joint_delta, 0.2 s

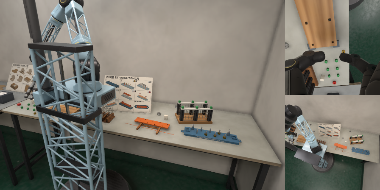R joints -46 35 42 126 -43 35 -58, 142 508 167, 0 -1 -100, -100 5 0, 34, tips 0 -30 158, 30 124 157, 0 27 160, -30 125 157. Torso joints 576. Base. Camera -694 -687 653, 85 38 -36, 41 -91 2

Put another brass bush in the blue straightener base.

R443549486458463503499501t500500500i500500500m500500500r500500500 B500500500
